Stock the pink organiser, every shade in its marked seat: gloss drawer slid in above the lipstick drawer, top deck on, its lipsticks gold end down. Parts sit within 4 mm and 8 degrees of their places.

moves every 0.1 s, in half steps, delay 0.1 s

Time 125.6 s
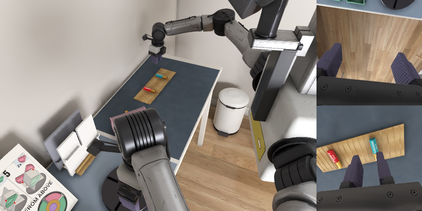C543 R494680536492600505554500584028e576617522 L489620314498600500547500588094e526596244

R502568502495490491500
R502548500497494492500
R500528500
hold
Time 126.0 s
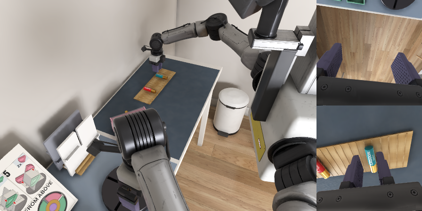C543 R494695537500600500548500588028e569621520 L489620314498600500547500588094e526595244

R502502500500500500500
hold
hold
R500508500
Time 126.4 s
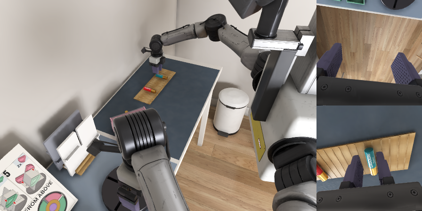C543 R494697537500600500547500588028e569622520 L489620314498600500547500588094e526595244

R500520500
R500532500
R500536500
R500530498
